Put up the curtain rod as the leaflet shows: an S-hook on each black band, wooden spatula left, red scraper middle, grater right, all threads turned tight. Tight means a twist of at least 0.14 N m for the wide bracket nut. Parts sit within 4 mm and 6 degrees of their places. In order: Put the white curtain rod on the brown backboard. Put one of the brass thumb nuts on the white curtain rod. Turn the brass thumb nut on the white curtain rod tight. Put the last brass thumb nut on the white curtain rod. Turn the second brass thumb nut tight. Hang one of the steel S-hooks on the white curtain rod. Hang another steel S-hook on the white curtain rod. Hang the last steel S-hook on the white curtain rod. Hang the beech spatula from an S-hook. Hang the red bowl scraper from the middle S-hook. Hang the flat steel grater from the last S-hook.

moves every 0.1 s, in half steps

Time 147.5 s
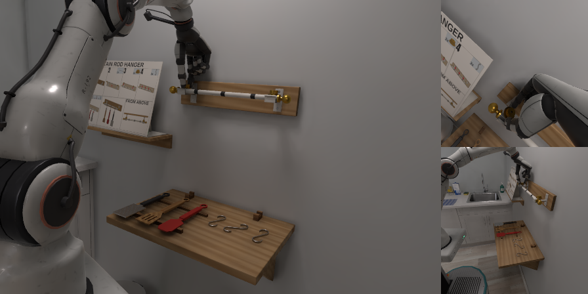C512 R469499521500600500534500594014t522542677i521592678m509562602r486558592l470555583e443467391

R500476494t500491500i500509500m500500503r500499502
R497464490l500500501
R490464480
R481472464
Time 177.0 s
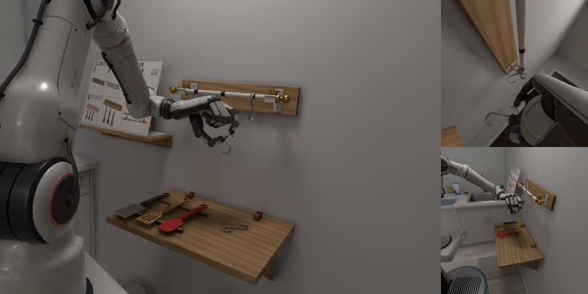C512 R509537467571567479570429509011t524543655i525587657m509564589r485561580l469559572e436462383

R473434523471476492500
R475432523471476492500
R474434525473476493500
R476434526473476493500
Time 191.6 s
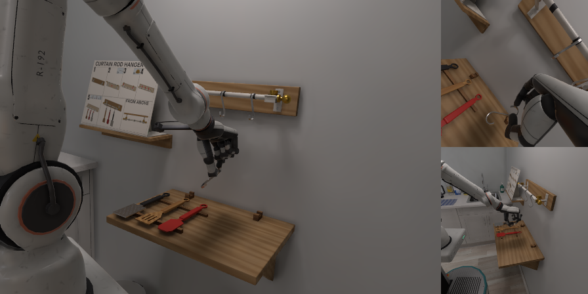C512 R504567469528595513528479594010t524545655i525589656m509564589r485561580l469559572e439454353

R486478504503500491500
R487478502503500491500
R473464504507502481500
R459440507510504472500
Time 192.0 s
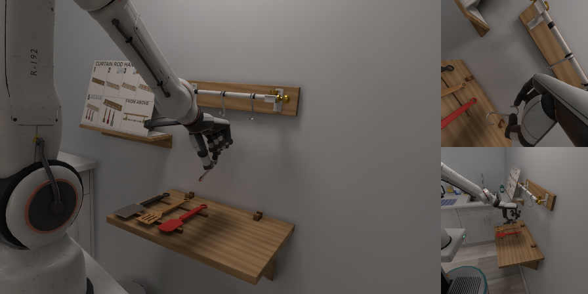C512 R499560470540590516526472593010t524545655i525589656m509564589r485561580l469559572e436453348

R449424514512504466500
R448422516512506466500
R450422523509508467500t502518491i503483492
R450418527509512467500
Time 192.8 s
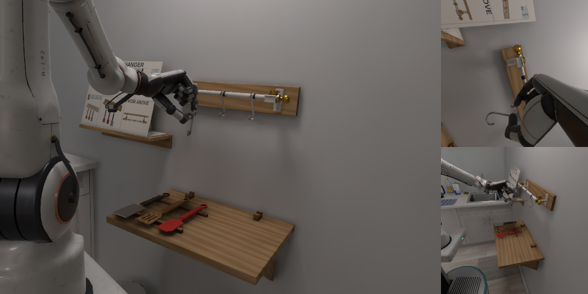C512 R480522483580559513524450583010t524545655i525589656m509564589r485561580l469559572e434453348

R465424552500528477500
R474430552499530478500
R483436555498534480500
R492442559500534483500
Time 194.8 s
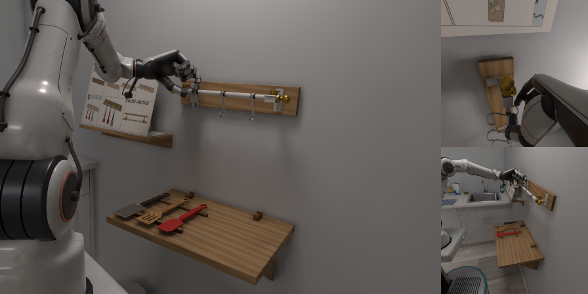C512 R480504508589543483542442570010t524545655i525589656m509564589r485561580l469559572e426467391

R505514504
R504514501
R501514498
R499512496
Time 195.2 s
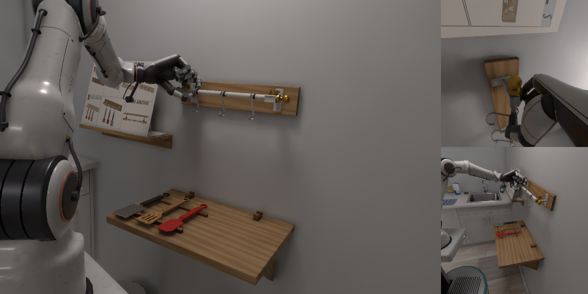C512 R481507509589543484541442570010t524545655i525589656m509564589r485561580l469559572e426468393

hold
hold
hold
Rt501509496i501491497
Rt500499500i500499500
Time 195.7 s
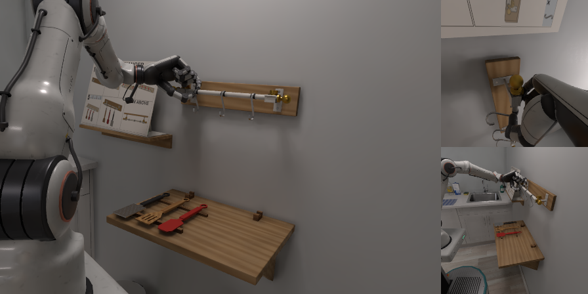C512 R481508509589543484541442570010t524545655i525589656m509564589r485561580l469559572e426468393

Ri500501500
Rt500498500i500502500
Rt500497500i500503500
Rt500494500i499505500m500498507r500500504l500499502
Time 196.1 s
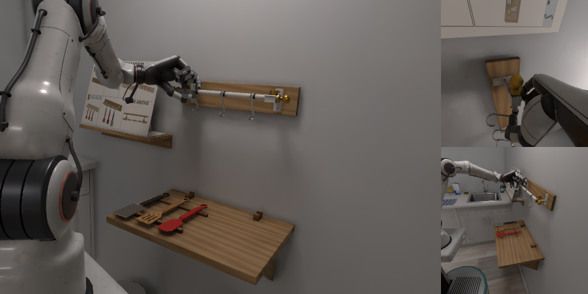C512 R481508509589543484541442570013t524543654i525591657m509564589r485561580l469559572e426468393

Rm500499508r500499506l501497508
Rm500500508r500498505l501498505
Rm500500508r500497508l502497505
Rm500499507l501498504
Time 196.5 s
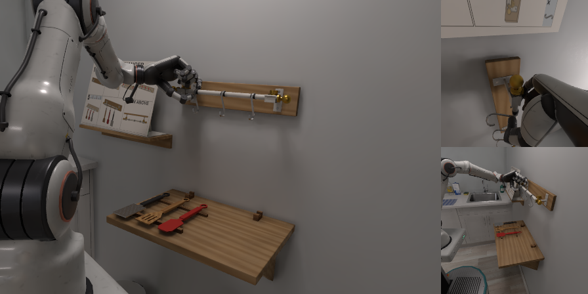C512 R481508509589543484541442570020t524538654i524595657m509563600r486558587l469556579e426468393

R496492499m500499505r500498505
R491480501m500500503r500500503l500500502
R483466500l501501502
R479456495
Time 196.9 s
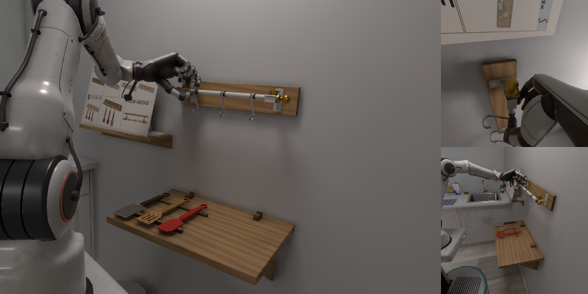C512 R479505509589543483541442570019t524538655i524595657m509562605r486557593l470555583e426468393

R471460475r500500501l500501502
R461472446
R451484426
R446490416
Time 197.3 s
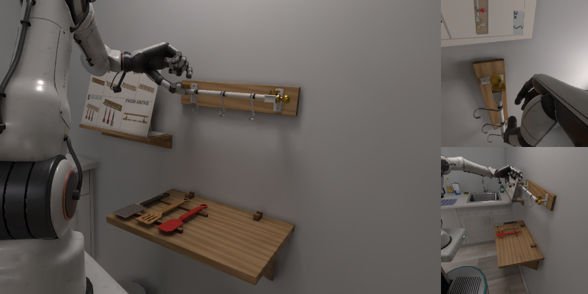C512 R470498500589543485541441570019t524538655i524595657m509562605r486557594l469556585e424463384

R459494435
R481496468
hold
hold
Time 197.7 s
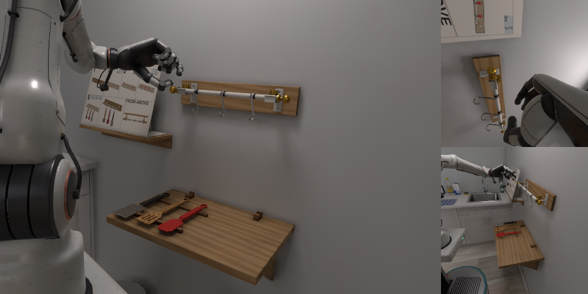C512 R465497492589543485541441570019t524538655i524595657m509562605r486557594l469556585e424460378

hold
hold
hold
Rt500496505i500504506m499500506
Rt500483517i499521518m498502527
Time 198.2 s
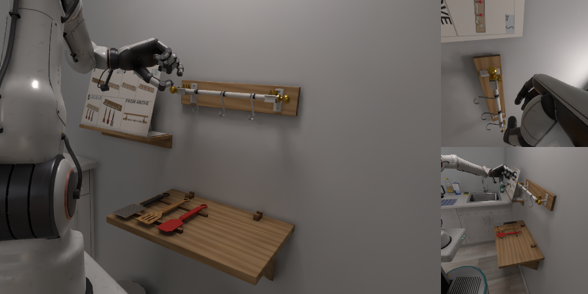C512 R465497492589543484541442570021t524537656i524597659m509562607r486557594l469556585e424461378

Rt501464521i502538520m498531558
Rt501457514i508539512m498577562
Rt498467503i506525502m501572538
Rt497484498i507511498m502545509
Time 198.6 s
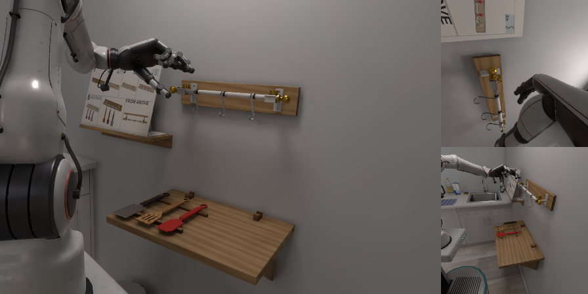C512 R465497492589543484541442570125t524490677i530644678m507629678r486557594l469556585e424461378

Rt497494498i504505498m502520499
hold
Ri501506498
hold
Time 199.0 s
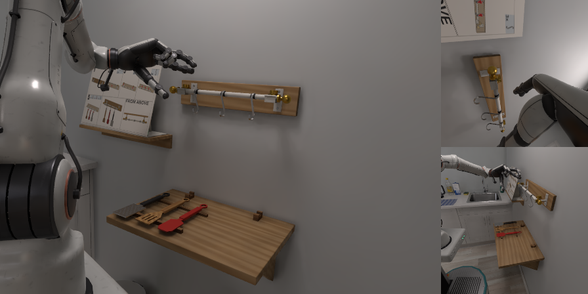C512 R465497492589543484541442570136t521484675i533644679m509649677r486557594l469556585e424461378

R498504493501500503500t500510501i501499499m500494500
R493518485503502503500t500515502i501493500m500488501
R490536480506506506500t500516501i500493499m500487500
R492556480515514512500t500513500i500495498m500488500
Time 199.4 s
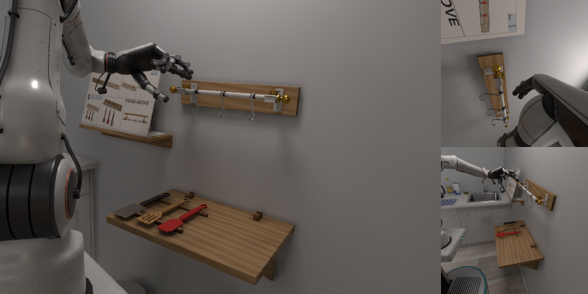C512 R463503489586547483546440566113t521501677i533635679m509636678r486557594l469556585e424461378

R494568485521520518500t500511500i500493499m500488500
R498572489523522520500t500512500i500489500m500488500
R499572489523522520500t500512500i500488500m500488500
R499574491523522520500t500510500i500489500m500488500
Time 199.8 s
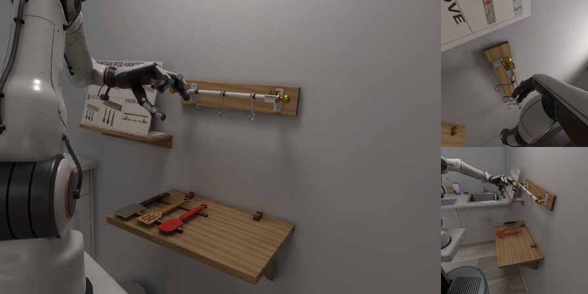C512 R462520487576562480563438547083t521516677i533622678m508620678r486557594l469556585e422463384

R499574491523522520500t500509500i500489500m500488500
R501574492522522522500t500509500i500488500m500488500
R501574492522522522500t500509500i500488500m500488500
R503572492523522520500t500509500i500488500m501495500
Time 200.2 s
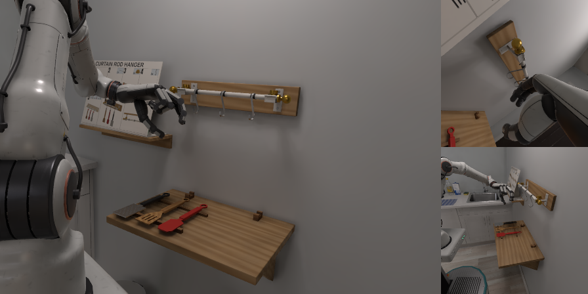C512 R461537485562577482578443525056t521528677i533607678m508604678r486557594l469556585e421467389

R503572492524522521500t500502500i500495500m501495500
R503574492523522520500t500503500i500496500m500497500
R503572492523520520500t500501500m500498500
R503574492523520520500t501510498i500493499m500496499r500500497l501500497
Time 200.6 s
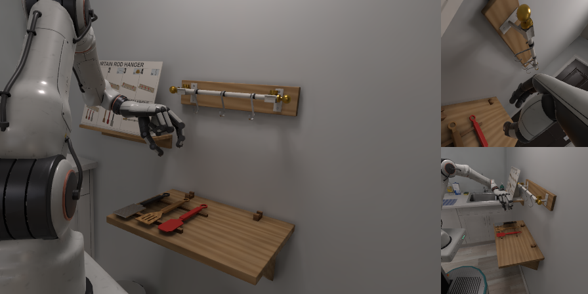C512 R461555484547588488588453502048t521531677i533601678m509601678r486557594l469556585e422469393

R503572492523520520500t500501500i500499500m500499500r500499500l501500500
R502572494523520520500t500499500m500501500r500500501
R503574492524520521500
R504574493524520521500m500501500
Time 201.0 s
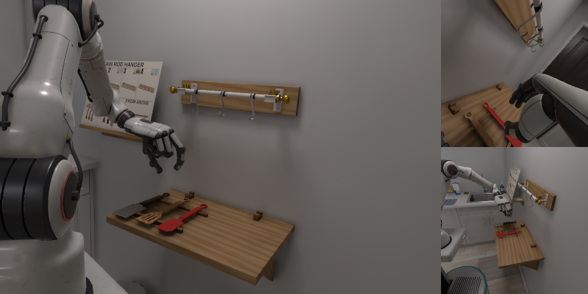C512 R460572484532595498593469481046t521533676i533600678m509601678r486557594l470556585e424471396

R504574493523520520500
R504574493523520520500
R502574494524520521500
R504574495524520521500
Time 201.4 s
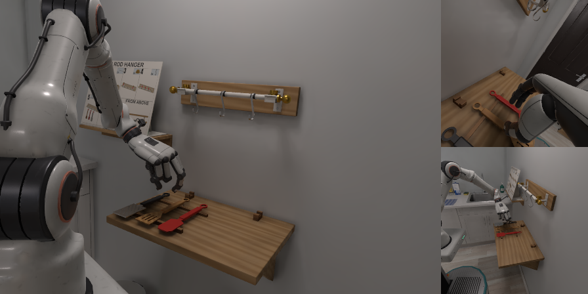C512 R460589484518598511592488462047t521532676i533600678m509601678r486557594l470556585e427472398

R505570498521518520500
R505558498514512513500
R503538499508506507500
R501516496
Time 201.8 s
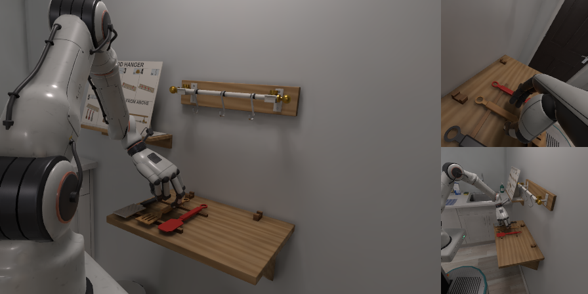C512 R461601484511598519589499454047t521532676i533600678m509601678r486557594l470556585e429474401

R501502496
hold
hold
R500508494t500504500i500495500m500496500
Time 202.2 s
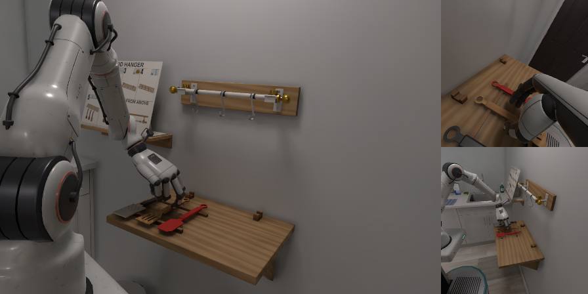C512 R461601484510598519589500454046t521532676i533600678m509601678r486557594l470556585e429474401

R501520490502498501500t500509500i500490500m500490500
R501526490t500511500i500487500m500488500
R500526494t500510500i500488500m500488500
R499522497t500509500i500494500m500495500
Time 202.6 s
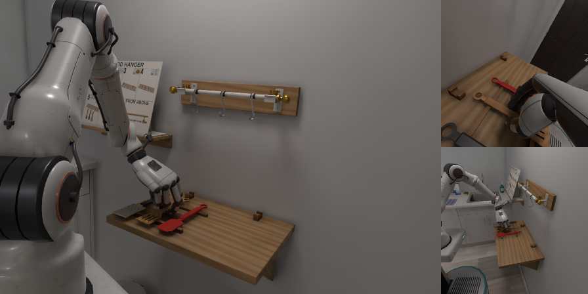C512 R461607483510597520589500455020t522544677i534586679m509586678r486557594l470556585e429475403

R501514498t500498500i500499500m500499500
R501506498t501508497i499493497m499496498r500500498l500500498
Rt502520492i498487495m499490495r500500496l500500496
Rt503531489i497484494m499487494r500500496l501500496
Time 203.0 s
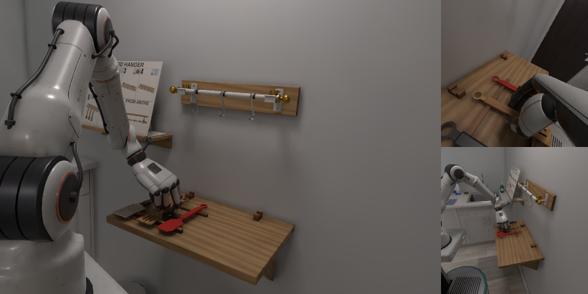C512 R461608483510597520589500455016t521546675i534584678m509584676r486557591l470556582e429476404

Rt503529490r500500496l501501496
Rt503529490i497484495m500487495r500500496l501501496
Rr500501496
Ri498483494r500501496l500501497
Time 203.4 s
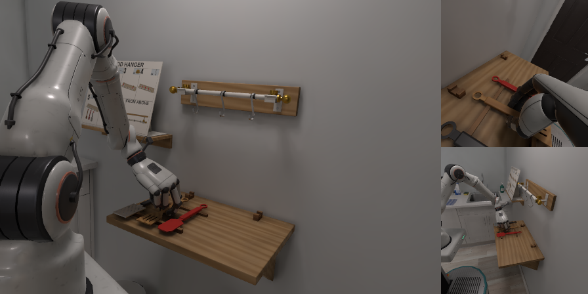C512 R461608483510597520589500455016t521546676i533584678m509584677r486557586l470557577e429476404

hold
Ri497484494m499488495r500501496l500501497
Rt504528490i496485495r500501496l500501497
R499488496t504527491i497486495m498489495l500501497
